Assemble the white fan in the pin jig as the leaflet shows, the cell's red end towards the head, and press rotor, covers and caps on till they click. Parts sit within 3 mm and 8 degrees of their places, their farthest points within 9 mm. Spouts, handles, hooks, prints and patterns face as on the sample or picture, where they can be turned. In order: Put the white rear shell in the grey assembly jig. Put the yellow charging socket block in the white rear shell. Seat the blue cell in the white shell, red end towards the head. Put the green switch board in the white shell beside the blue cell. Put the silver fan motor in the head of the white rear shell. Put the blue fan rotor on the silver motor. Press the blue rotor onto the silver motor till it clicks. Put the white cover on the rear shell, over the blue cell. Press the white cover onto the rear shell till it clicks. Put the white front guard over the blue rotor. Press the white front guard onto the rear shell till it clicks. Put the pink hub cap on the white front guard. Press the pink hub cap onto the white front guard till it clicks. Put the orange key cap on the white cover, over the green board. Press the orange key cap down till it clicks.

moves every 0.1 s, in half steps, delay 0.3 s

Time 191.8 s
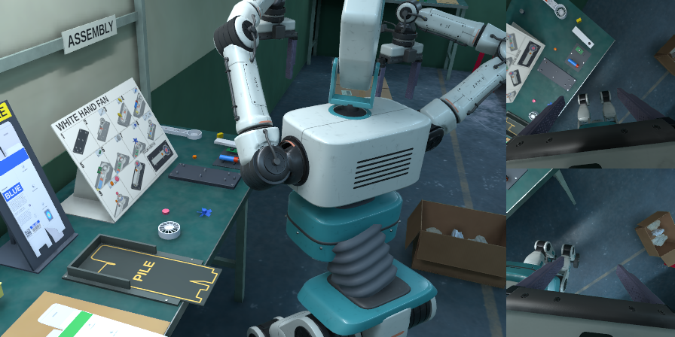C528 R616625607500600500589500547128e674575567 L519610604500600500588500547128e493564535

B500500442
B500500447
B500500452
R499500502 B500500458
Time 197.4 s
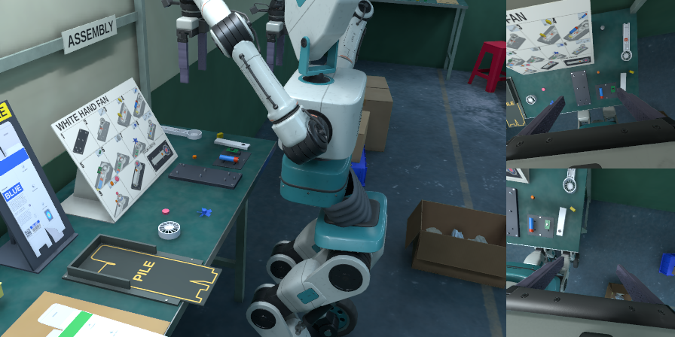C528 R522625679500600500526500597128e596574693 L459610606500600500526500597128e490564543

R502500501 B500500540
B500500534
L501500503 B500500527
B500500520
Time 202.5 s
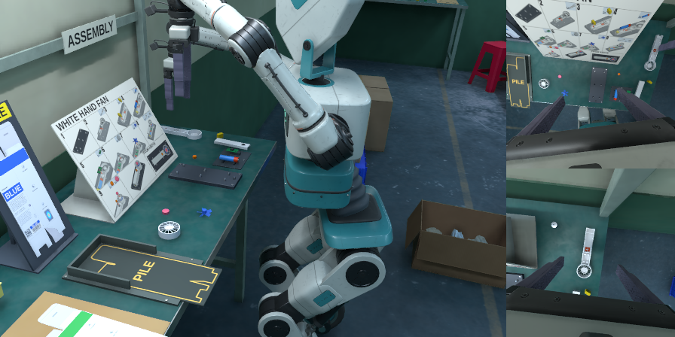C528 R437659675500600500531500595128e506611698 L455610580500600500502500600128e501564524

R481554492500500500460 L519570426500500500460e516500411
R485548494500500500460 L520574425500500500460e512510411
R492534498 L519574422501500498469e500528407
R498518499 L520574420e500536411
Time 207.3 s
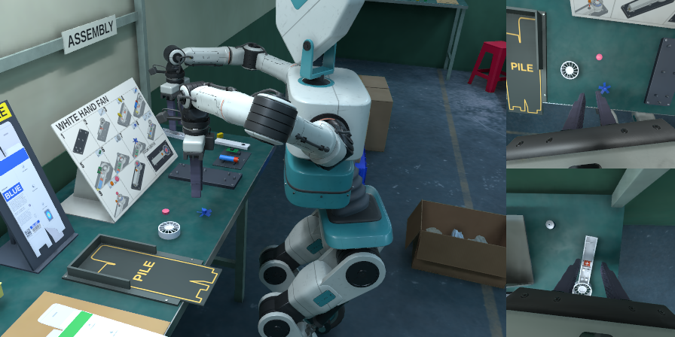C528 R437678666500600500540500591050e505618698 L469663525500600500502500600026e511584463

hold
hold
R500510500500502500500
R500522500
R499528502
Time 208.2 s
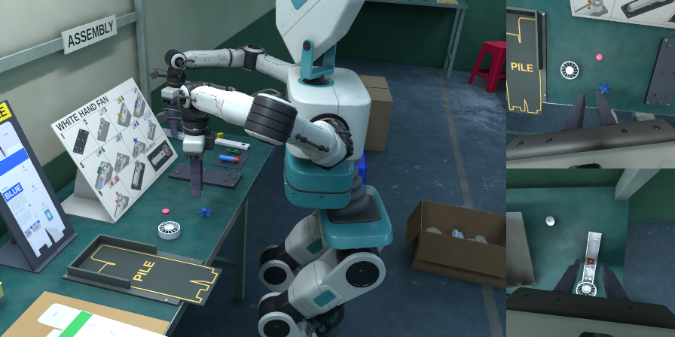C528 R438682664500600500542500591050e505620698 L469663525500600500502500600026e511584463

R500504500
hold
R500500500500500500476
hold
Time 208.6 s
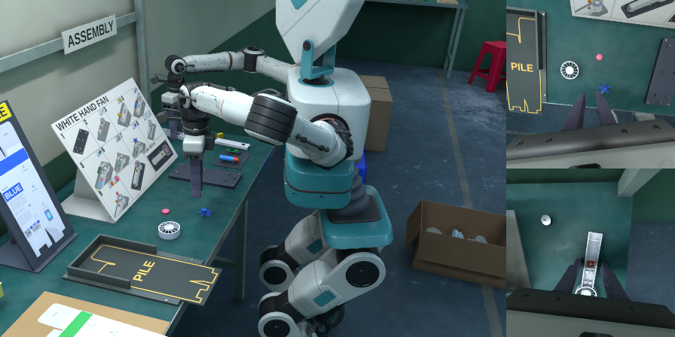C528 R438686664500600500542500591050e505621698 L469663525500600500502500600026e511584463

hold
hold
hold
hold
hold
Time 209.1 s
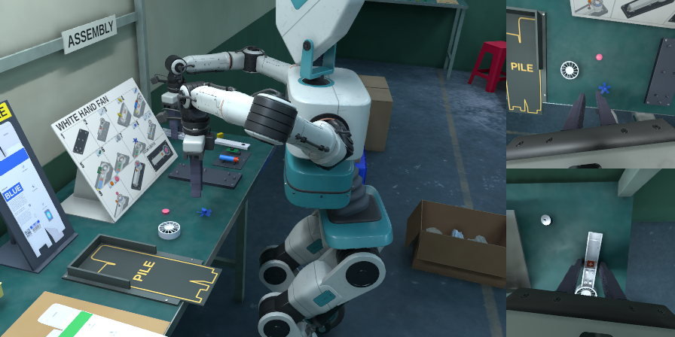C528 R438686664500600500542500591033e505621698 L469663525500600500502500600026e511584463

R500500500500500500496
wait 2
R500486500e500490500
R502470496500504500500e502482501
R510450481500520500500e501478498 Le501504498
R522442464500538500500e501478498
R535452439500560500500e497484496
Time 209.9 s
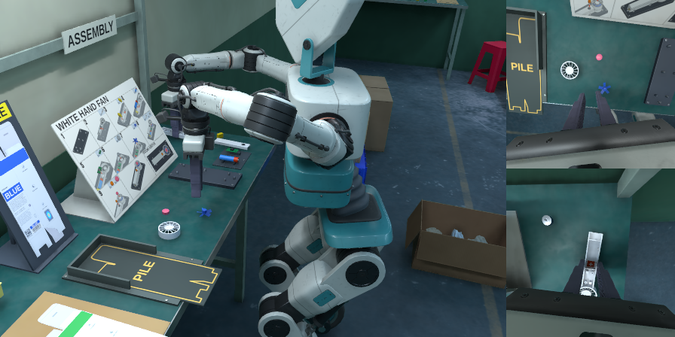C528 R438684664500600500543500590029e505620698 L469663525500600500502500600026e511584463

R544470422498578499500e491482491 L498498499
R547488421499586497500
R545496424499590497500
R542500430498592499500
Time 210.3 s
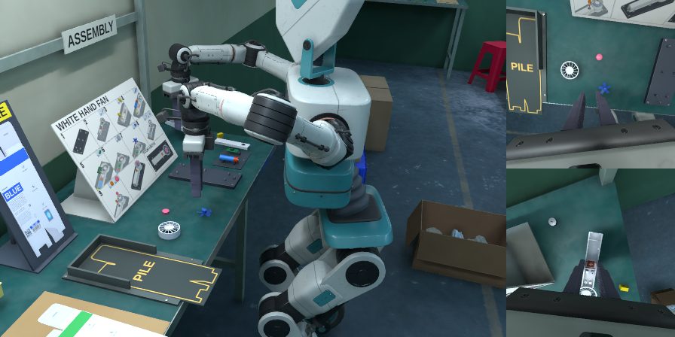C528 R444674654499600500572500569029e505616698 L469663525500600500502500600026e511584463

R538500434498592499500
R535500435498592499500
R534500437498590499500e482484479
R536500438500590500500
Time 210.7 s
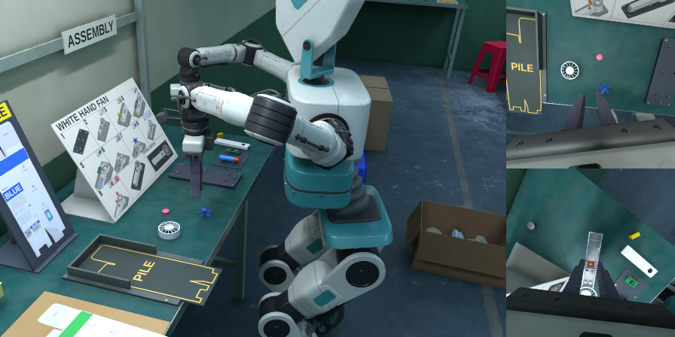C528 R454673638500600500600500508029e502614695 L469663525500600500502500600026e511585463

R536500438500592500500
R533500434498592499500
R531500430498592499500
R528500422500590500500
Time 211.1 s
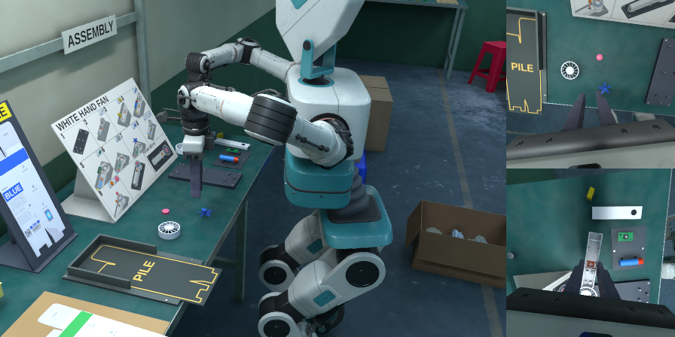C528 R461673623500600500582500443029e498611690 L469663524500600500502500600026e511585463

R527500417500590500500
R522500409500586500500e464474428
R516504407498576499500e467474423
R510514422499554502500e473490433
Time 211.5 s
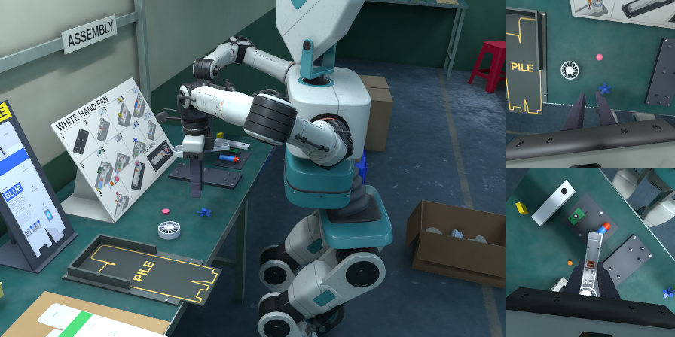C528 R468673607500600500527500404029e491608681 L469663525500600500502500600026e511585463

R507522445499534502500e481502451
R504524472498518499500
R500522491
R500514500
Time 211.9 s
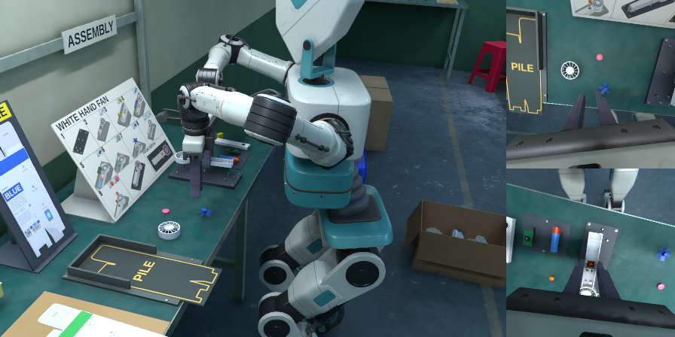C528 R472675589500600500478500402029e484604664 L469663524500600500502500600026e511584463

hold
hold
R500500500
hold
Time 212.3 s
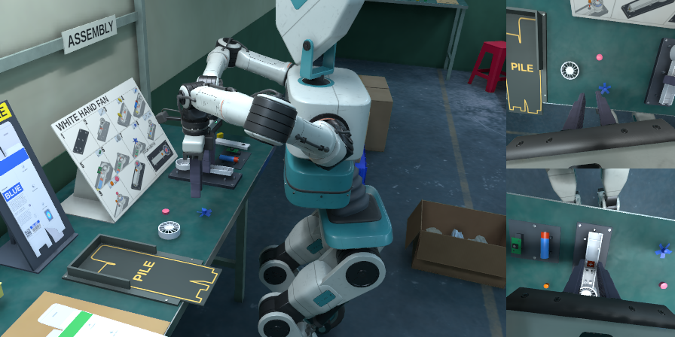C528 R472679587500600500473500404029e482605661 L469663525500600500502500600026e511585463

R501506503
R503512504
R503516504
R499516502
R498514499
R500512500
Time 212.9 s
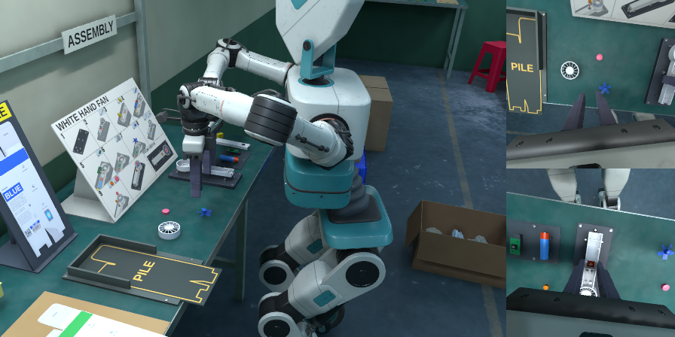C528 R472680587500600500473500404029e482606662 L469663525500600500502500600026e511585463

R500508500
hold
hold
R500502500500500500511
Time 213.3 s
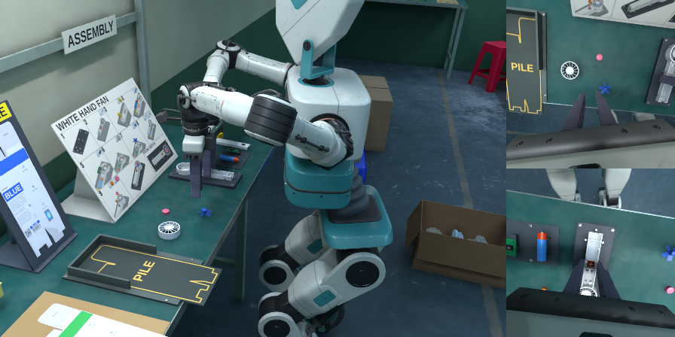C528 R472683587500600500473500404029e482608662 L469663524500600500502500600026e511585463

hold
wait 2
L500500500
hold
R500492500
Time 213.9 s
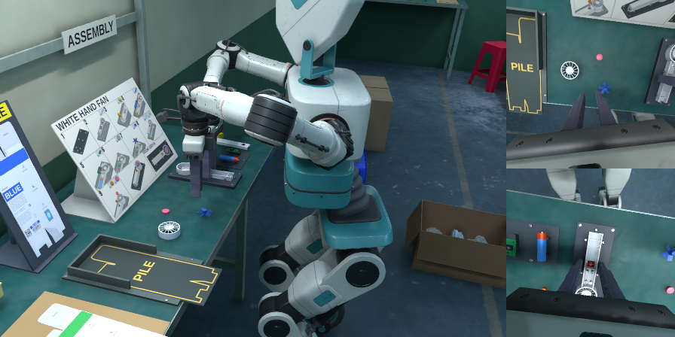C528 R472683587500600500473500404040e482608662 L469663525500600500502500600026e511585463

R500478500
R501462514500502500500
R501448539500506500500
R502450567500510500500
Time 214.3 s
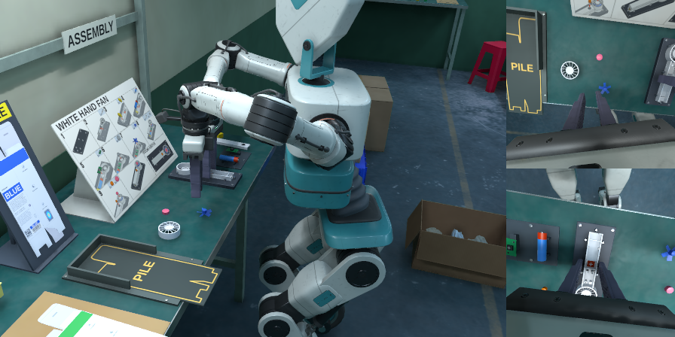C528 R472682587500600500473500404040e482608662 L469663525500600500502500600026e511585463

R505470591500514500500
R507488606500518500500
R506496610501522498500
R505500609501524498500
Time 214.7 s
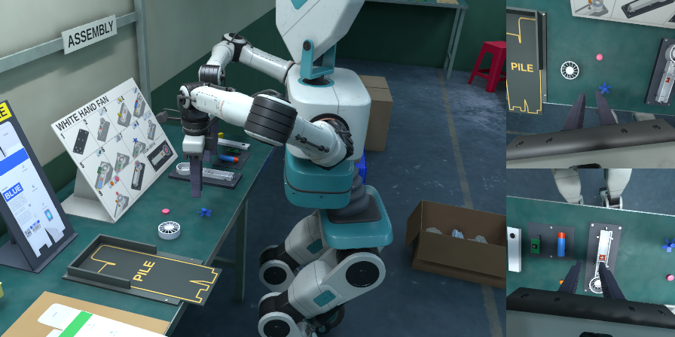C528 R473672598499600499468499405040e486603670 L469663524500600500502500600026e511585463

R505500609501526498500e574510578
R505500609503526499500
R506500608503526499500
R505502609501524498500
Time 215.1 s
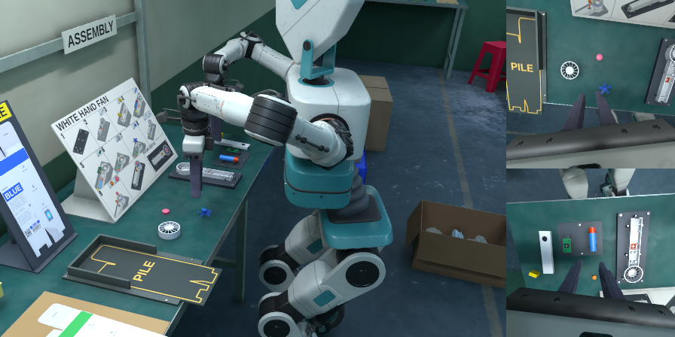C528 R474672622500600499452499412040e500606691 L469663525500600500502500600026e511585463

R505502609500520500500
R505506605502518501500
R504514598503514499500
R503522574503508499500
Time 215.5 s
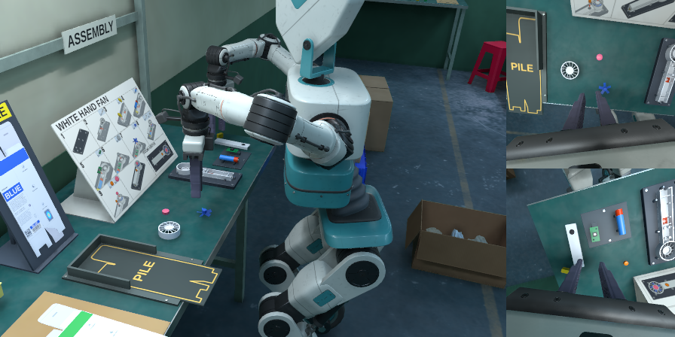C528 R475672647500600499436499423040e518610706 L469663524500600500502500600026e511584463

R501528539502504501500
R500522513502502501500
R499510502
hold
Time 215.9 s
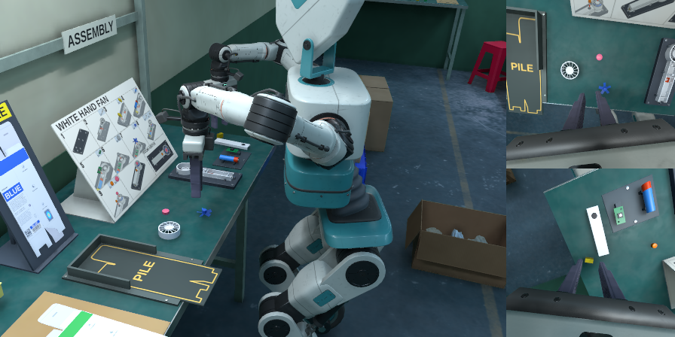C528 R476675665500600499429499429040e533616713 L469663525500600500502500600026e511584463

hold
hold
R501506498
R502514496
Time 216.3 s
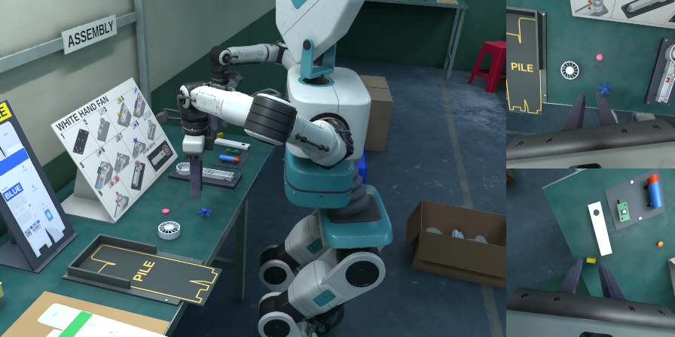C528 R476677666500600500429500430040e535617713 L469663525500600500502500600026e511584463

R502522496
R500526496
R501524498
R500516500500498500500
R500508500
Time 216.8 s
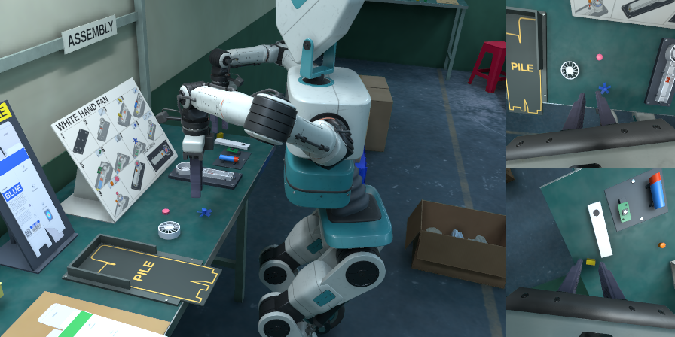C528 R476680666500600500429500430040e535618713 L469663525500600500502500600026e511584463

hold
R500500500
R500500500500500500476
hold
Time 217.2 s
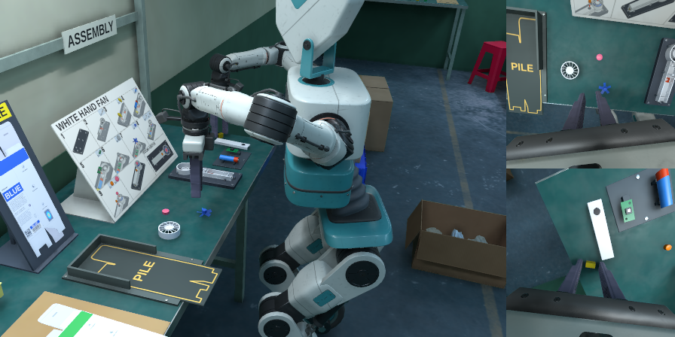C528 R476684665500600500430500429040e534619713 L469663525500600500502500600026e511584463

hold
hold
hold
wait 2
R500500500500500500493
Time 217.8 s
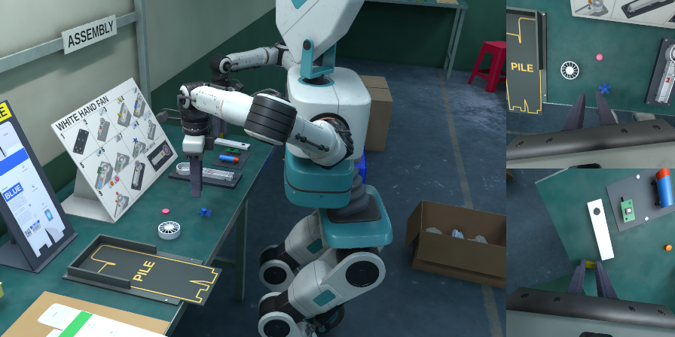C528 R476684665500600500430500429023e534619713 L469663525500600500502500600026e511584463

R500500500500500500504
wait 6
R500486500
R501470498500496500500
R502452483500480500500
R506442464500460500500e478472490
R508452443499436497500e462472486
R512470427498420495500e448474479
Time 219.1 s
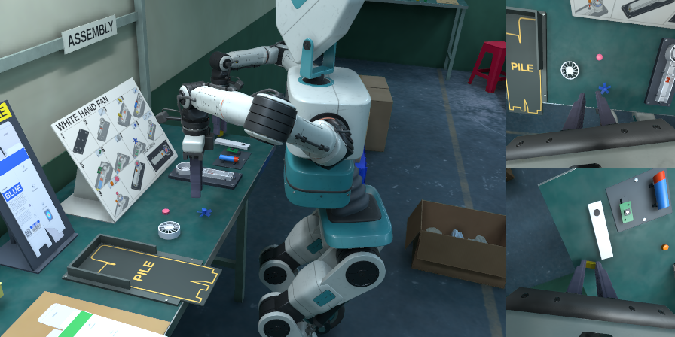C528 R476681665500600500430500428022e534618713 L469663525500600500502500600026e511584463

R514488423498414495500
R514494428498412495500
R513498434498412495500
R512500440498412495500
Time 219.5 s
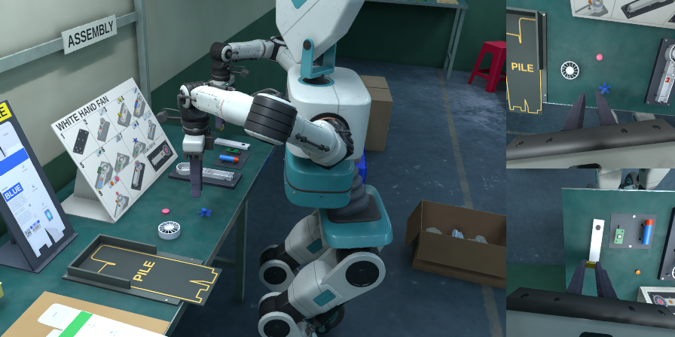C528 R478671653501600500469500405022e526612710 L469663525500600500502500600026e511584463

R511500442500412496500
R510500444503412495500e447484463
R508500447503412495500e449484456
R508500447502414496500e451490456
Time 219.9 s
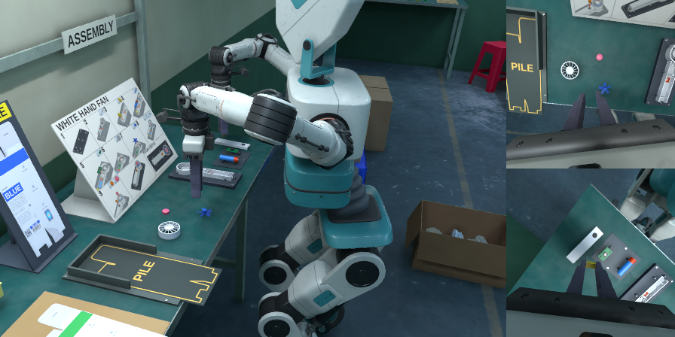C528 R481670639505600502536500407022e514610703 L469663525500600500502500600026e511584463

R508500447504414497500e451492451
R506500446504412497500e453492448
R504500446503412499500
R505500444504412500500
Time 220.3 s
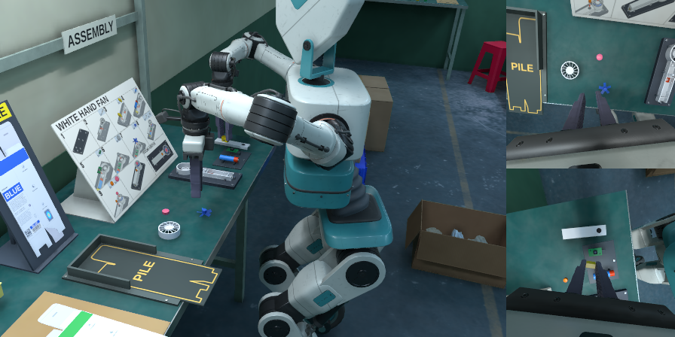C528 R483670626505600508586500450022e502607693 L469663525500600500502500600026e511585463

R507500440504412500500
R506500438504412502500
R507500433504412502500e469494440
R508500427504412502500e472490435
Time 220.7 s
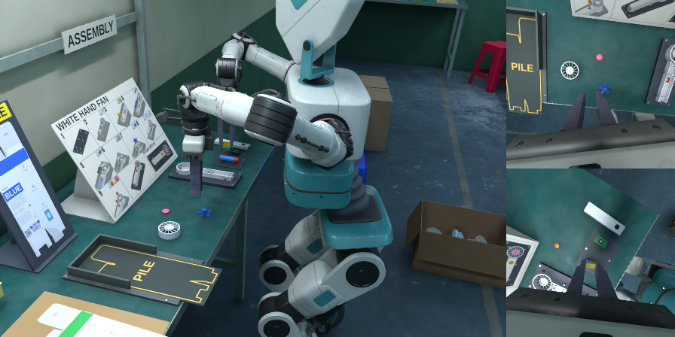C528 R484670614498599513599500515022e491605680 L469663525500600500502500600026e511585463

R510502419501418503500
R511508417499426502500
R508516430498444499500
R508520447498464499500
